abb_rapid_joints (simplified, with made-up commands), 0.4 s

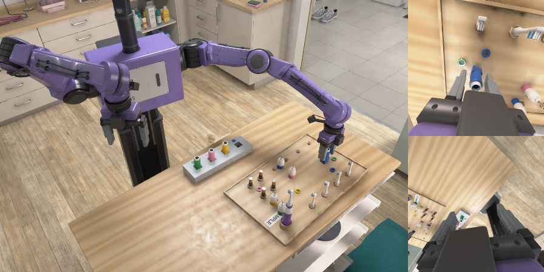R joints 152 29 46 94 109 104 -137, 475 -159 366, 0 0 -100, -57 -82 0, 94. L joints 101 40 20 36 -7 -79 9, 588 561 55, 0 0 -100, 17 -98 0, 44. Torso joints 787. Base. Camera 1244 -270 1004, -69 32 -65, 46 89 -5
T_ROB_R: MoveAbsJ [152.3,28.5,45.6,93.8,108.5,103.8,-136.6], v10, fine, tool0;
T_ROB_R: g_MoveTo 94.0;
T_ROB_L: MoveAbsJ [101.5,39.8,20.5,36.0,-7.5,-79.1,9.4], v10, fine, tool0;
T_ROB_L: g_MoveTo 44.0;
Set_torso [787.1];
Set_base [0.0,0.0,0.0];

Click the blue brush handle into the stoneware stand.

T_ROB_L: MoveAbsJ [101.1,39.7,20.6,35.7,-7.3,-79.0,9.2], v10, fine, tool0;
T_ROB_L: g_MoveTo 6.1;
